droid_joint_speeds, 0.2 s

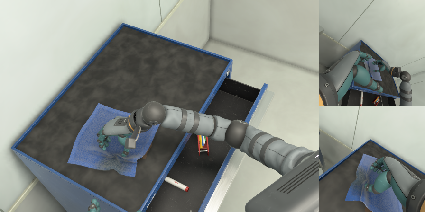R joints 56 24 -34 83 42 -75 27, 600 -99 917, 8 24 -97, 98 13 12, 50, tips 15 14 124, 21 80 125, 4 80 125, -12 80 121, -28 82 109. L joints 14 13 9 133 58 -72 73, 445 79 1040, 21 -97 -9, -97 -22 13, 96, tips 15 12 123, 21 -106 124, 4 -106 125, -13 -107 122, -28 -104 102. Torso joints 662. Camera 147 239 1845, 36 -47 -81, -86 -50 -9

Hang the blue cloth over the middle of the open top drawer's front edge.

[0.17, 0.17, 0.04, -0.21, 0.50, 0.10, -0.95, 0.44, 0.000, 0.000, 0.000, 0.000, 0.000, 0.000, 0.000, 0.000, 0.000, 0.000, 0.000, 0.000, 0.000, 0.000, 0.000, 0.00, 0.00, 0.00, 0.00, 0.00, 0.00, 0.00, 0.00, 0.000, 0.000, 0.000, 0.000, 0.000, 0.000, 0.000, 0.000, 0.000, 0.000, 0.000, 0.000, 0.000, 0.000, 0.000, 0.000]
